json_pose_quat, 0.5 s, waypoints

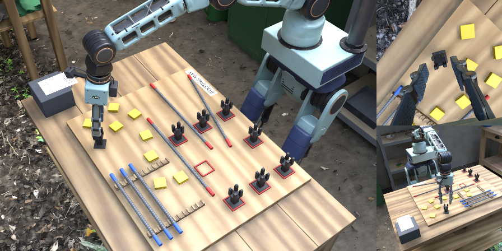R 747 -95 967, 13 -10 -99, -57 -82 1, 47. Base. Camera 1027 765 1893, -39 -55 -73, -82 57 0
{"arm": {"position": [0.747, -0.095, 0.967], "rotation": [0.028, 0.950, -0.300, 0.078], "gripper": 0.047}, "base": [0.000, 0.000, 0.000]}

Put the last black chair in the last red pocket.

{"arm": {"position": [0.753, -0.096, 0.965], "rotation": [0.028, 0.950, -0.301, 0.081]}, "base": [0.000, 0.001, 0.000]}
